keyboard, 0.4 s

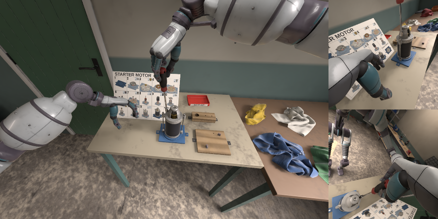R -3 228 438, -9 99 11, -79 0 -61, 11, tips 20 37 152, 25 82 154, 9 55 79. L -197 483 432, 23 95 -20, -66 0 -75, 84, tips 22 -6 153, 34 -110 155, 9 -110 154. Base. Camera 609, 0 69 73, 100 0 0

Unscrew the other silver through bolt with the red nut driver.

R> d1 r2 w1 i2 e22 j5 x11
